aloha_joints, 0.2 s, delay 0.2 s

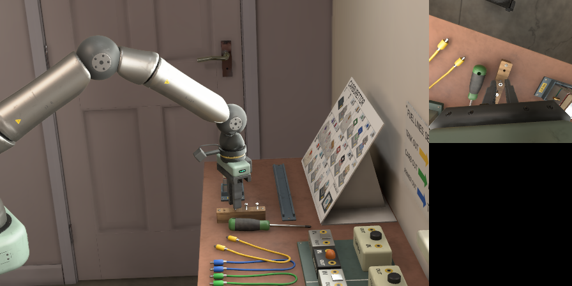R joints 18 53 0 75 0 52 -5, 643 -190 54, 0 0 -100, 21 98 0, 18. Torso joints 579. Base. Camera -308 -1557 845, 51 78 -35, 82 -56 -5
[0.307, 0.921, 0.004, 1.316, -0.002, 0.903, -0.093, 0.17, 0.579, 0.000, 0.000, 0.000]

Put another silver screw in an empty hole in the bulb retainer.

[0.307, 0.920, 0.004, 1.316, -0.002, 0.903, -0.093, 0.04, 0.579, 0.000, 0.000, 0.000]
